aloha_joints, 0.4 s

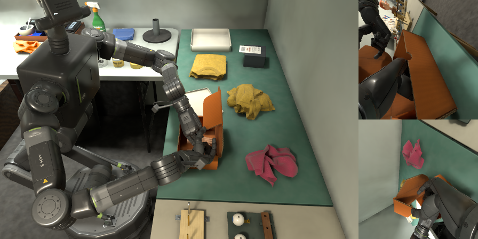R joints 60 57 -50 96 114 -40 100, 586 -166 944, 20 96 18, 55 4 -83, 28, tips 13 17 124, 15 76 125, 6 43 74, -10 41 66, -21 39 59. L joints 72 19 -73 99 44 -63 -8, 536 -49 798, 44 12 -89, -25 97 1, 30, tips 15 -15 124, 15 -77 125, 6 -44 71, -10 -40 63, -22 -40 57. Torso joints 191. Base. Camera 606 -821 1609, -13 73 -67, 99 15 -3
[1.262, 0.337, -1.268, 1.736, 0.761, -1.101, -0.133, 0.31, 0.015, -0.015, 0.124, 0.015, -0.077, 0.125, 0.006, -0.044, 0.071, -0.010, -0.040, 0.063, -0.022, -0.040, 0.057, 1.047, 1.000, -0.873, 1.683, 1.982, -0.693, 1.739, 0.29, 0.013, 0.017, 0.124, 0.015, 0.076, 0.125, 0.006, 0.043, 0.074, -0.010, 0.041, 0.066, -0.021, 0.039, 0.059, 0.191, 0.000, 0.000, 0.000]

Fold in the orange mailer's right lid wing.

[1.259, 0.329, -1.282, 1.720, 0.764, -1.112, -0.138, 0.34, 0.015, -0.015, 0.124, 0.018, -0.084, 0.126, 0.006, -0.044, 0.071, -0.010, -0.040, 0.063, -0.021, -0.039, 0.057, 1.008, 0.984, -0.693, 1.457, 2.159, -1.002, 1.144, 0.32, 0.015, 0.015, 0.124, 0.014, 0.078, 0.125, 0.006, 0.043, 0.075, -0.010, 0.041, 0.067, -0.021, 0.039, 0.060, 0.190, 0.000, 0.000, 0.000]
